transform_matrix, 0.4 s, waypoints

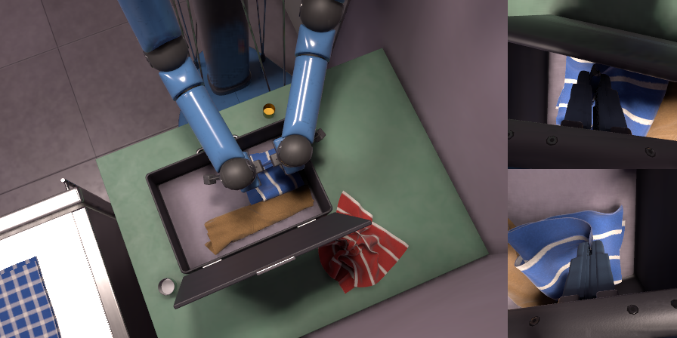R 404 -110 70, -18 22 -96, -98 -2 18, 3. L 402 -10 70, -19 2 -98, 98 2 -19, 10. Base. Camera 674 -210 1339, -21 8 -97, 37 93 0
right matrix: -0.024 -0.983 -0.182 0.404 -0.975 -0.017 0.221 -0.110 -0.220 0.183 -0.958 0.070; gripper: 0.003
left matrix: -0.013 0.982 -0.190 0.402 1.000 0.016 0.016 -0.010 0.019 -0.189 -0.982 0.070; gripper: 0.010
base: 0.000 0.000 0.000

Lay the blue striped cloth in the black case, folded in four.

right matrix: -0.034 -0.974 -0.223 0.388 -0.975 -0.016 0.220 -0.110 -0.218 0.225 -0.950 0.050; gripper: 0.000
left matrix: -0.012 0.973 -0.231 0.388 1.000 0.015 0.010 -0.010 0.013 -0.231 -0.973 0.051; gripper: 0.005
